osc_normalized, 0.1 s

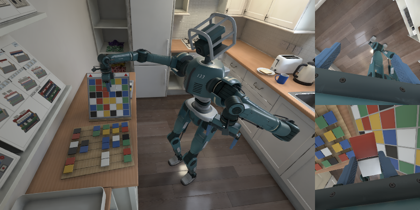R 603 -313 274, -1 1 -100, -42 -91 0, 46. L 271 401 295, 0 0 -100, 34 -94 0, 110. Base. Camera 789 661 876, -41 -67 -62, -87 49 4

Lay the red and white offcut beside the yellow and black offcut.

[-0.043, -0.110, 0.107, 0.003, -0.001, 0.168, 0.31, 0.000, 0.000, 0.000, 0.000, 0.000, 0.000, -1.00, 0.000, 0.000, 0.000]
